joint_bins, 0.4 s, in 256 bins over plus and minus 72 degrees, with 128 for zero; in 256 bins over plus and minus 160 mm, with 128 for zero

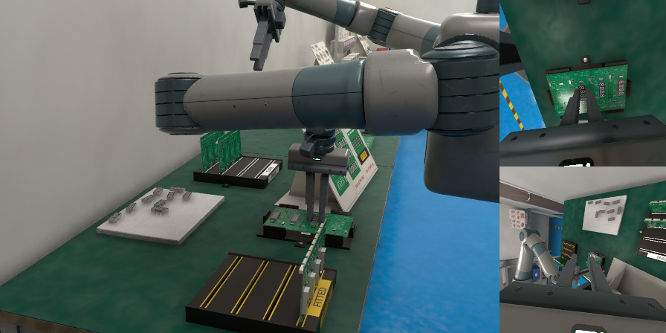R joints 97 52 -78 84 -47 87 30, 616 -235 367, -11 70 -71, 11 -70 -71, 30. L joints 84 8 -102 125 -107 79 40, 376 -68 44, 3 -10 -99, 98 19 2, 15. Torso joints 669. Base. Camera 6 987 516, 44 -85 -30, -89 -46 1

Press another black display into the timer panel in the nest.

128 128 128 128 128 128 128 59 128 127 127 126 130 129 127 0 128 128 128 128
